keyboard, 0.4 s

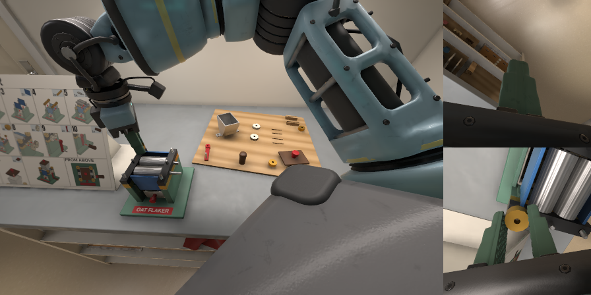R -209 254 271, 0 100 0, 47 0 -88, 24. L -433 137 -142, 0 100 0, -89 0 -45, 0. Base. Head -42 44. Camera 385, 0 69 72, 100 0 0

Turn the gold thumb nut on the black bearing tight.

R> r1 z15
